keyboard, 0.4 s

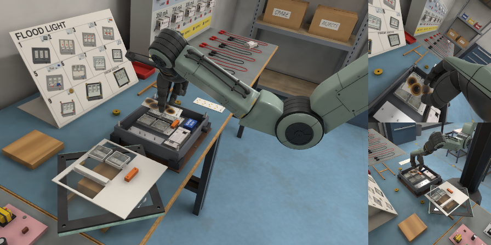R 5 468 781, -6 100 6, 34 -4 94, 27, tips 19 25 149, 31 68 150, 8 73 151, -14 51 67. Base. Camera 576, 7 57 82, 99 -13 0

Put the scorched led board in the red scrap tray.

> d50 r3 w73 i1 q3 j2 x15
